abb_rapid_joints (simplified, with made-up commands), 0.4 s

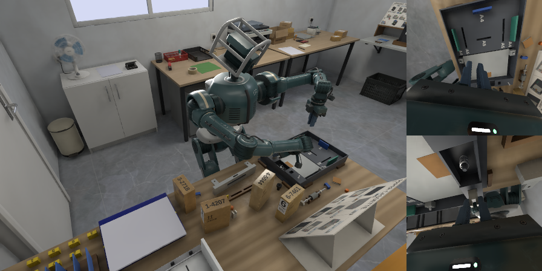R joints 85 -6 -101 73 -53 88 -105, 295 106 866, -64 -1 -77, 1 -100 0, 19. L joints 103 83 -85 133 104 -103 -61, 303 317 991, 0 1 -100, 92 -39 0, 13. Torso joints 340. Base. Camera 874 -662 1673, -69 39 -61, 50 86 -2
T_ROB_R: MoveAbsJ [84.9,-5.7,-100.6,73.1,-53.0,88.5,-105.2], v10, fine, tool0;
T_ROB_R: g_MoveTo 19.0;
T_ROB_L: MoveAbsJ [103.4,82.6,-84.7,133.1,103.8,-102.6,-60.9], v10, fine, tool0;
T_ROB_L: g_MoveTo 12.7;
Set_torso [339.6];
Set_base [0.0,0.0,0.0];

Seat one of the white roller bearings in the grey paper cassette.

T_ROB_R: MoveAbsJ [84.1,-5.9,-101.1,72.4,-53.3,88.5,-105.7], v20, fine, tool0;
T_ROB_R: g_MoveTo 0.0;
Set_base [0.0,-0.1,0.0];
